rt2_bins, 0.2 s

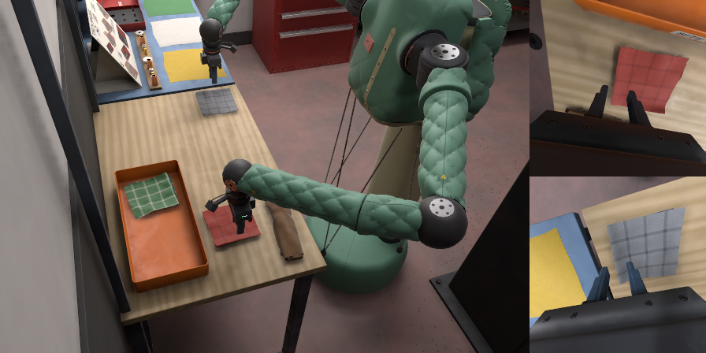R 622 -388 929, -1 1 -100, 0 100 1, 31. L 728 367 932, 0 0 -100, 0 -100 0, 34. Base. Camera 967 1176 2011, -25 -65 -72, -95 31 5

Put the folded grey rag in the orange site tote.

0 128 128 120 132 128 126 183 128 128 128 128 128 128 176 128 128 128
